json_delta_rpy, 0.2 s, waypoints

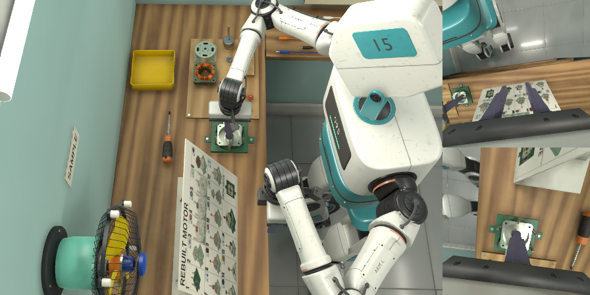R 385 -216 34, 1 0 -100, 99 -16 1, 0. L 337 177 283, 0 0 -100, 16 99 0, 51. Base. Camera 526 628 1578, -6 -46 -89, -99 14 -1

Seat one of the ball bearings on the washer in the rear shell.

{"right": {"position": {"x": -0.8, "y": -0.6, "z": -16.0}, "rotation": {"roll": 0.1, "pitch": 0.3, "yaw": 0.0}}, "left": {"position": {"x": 1.6, "y": -0.5, "z": -0.3}, "rotation": {"roll": 0.0, "pitch": 0.1, "yaw": 0.0}}}
